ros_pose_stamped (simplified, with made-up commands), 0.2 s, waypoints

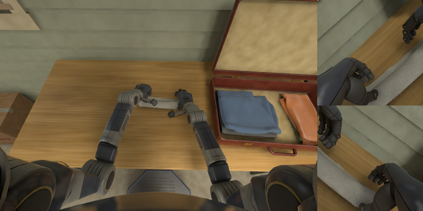R 545 -101 833, 35 14 -93, 93 10 36, 61, tips 15 8 124, 21 85 125, 4 85 125, -13 85 122, -28 87 109. L 559 72 850, 14 -9 -99, -95 26 -16, 25, tips 15 -27 124, 21 -67 125, 4 -67 125, -13 -67 122, -28 -69 109. Base. Head 1 60. Camera 99 1 1560, 50 1 -87, 2 -100 0
right_pose: {position: {x: 0.5450, y: -0.1012, z: 0.8330}, orientation: {x: 0.648, y: 0.738, z: 0.171, w: 0.085}}
right_gripper: {position: 0.0613}
right_thumb: {thumb_x: 0.0151, thumb_y: 0.0085, thumb_z: 0.1241}
right_index: {index_x: 0.0212, index_y: 0.0849, index_z: 0.1253}
right_middle: {middle_x: 0.0037, middle_y: 0.0848, middle_z: 0.1250}
right_ring: {ring_x: -0.0130, ring_y: 0.0854, ring_z: 0.1219}
right_little: {little_x: -0.0277, little_y: 0.0872, little_z: 0.1095}
left_pose: {position: {x: 0.5589, y: 0.0719, z: 0.8500}, orientation: {x: -0.602, y: 0.795, z: -0.076, w: 0.028}}
left_gripper: {position: 0.0254}
left_thumb: {thumb_x: 0.0148, thumb_y: -0.0267, thumb_z: 0.1243}
left_index: {index_x: 0.0211, index_y: -0.0669, index_z: 0.1251}
left_middle: {middle_x: 0.0041, middle_y: -0.0672, middle_z: 0.1250}
left_ring: {ring_x: -0.0127, ring_y: -0.0672, ring_z: 0.1217}
left_little: {little_x: -0.0280, little_y: -0.0690, little_z: 0.1093}
base: {forward: 0.0000, left: 0.0000, turn_left: 0.000}
head: {pan: 0.018, tilt: 1.048}

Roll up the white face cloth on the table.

right_pose: {position: {x: 0.5454, y: -0.1014, z: 0.8296}, orientation: {x: 0.646, y: 0.738, z: 0.172, w: 0.087}}
right_gripper: {position: 0.0616}
right_thumb: {thumb_x: 0.0147, thumb_y: 0.0075, thumb_z: 0.1242}
right_index: {index_x: 0.0212, index_y: 0.0839, index_z: 0.1253}
right_middle: {middle_x: 0.0038, middle_y: 0.0851, middle_z: 0.1251}
right_ring: {ring_x: -0.0120, ring_y: 0.0844, ring_z: 0.1219}
right_little: {little_x: -0.0275, little_y: 0.0873, little_z: 0.1094}
left_pose: {position: {x: 0.5590, y: 0.0719, z: 0.8500}, orientation: {x: -0.602, y: 0.795, z: -0.076, w: 0.028}}
left_thumb: {thumb_x: 0.0147, thumb_y: -0.0267, thumb_z: 0.1243}
left_index: {index_x: 0.0211, index_y: -0.0666, index_z: 0.1246}
left_middle: {middle_x: 0.0041, middle_y: -0.0665, middle_z: 0.1246}
left_ring: {ring_x: -0.0128, ring_y: -0.0678, ring_z: 0.1217}
left_little: {little_x: -0.0280, little_y: -0.0689, little_z: 0.1093}
base: {forward: 0.0001, left: -0.0002, turn_left: 0.000}
head: {pan: 0.020, tilt: 1.046}
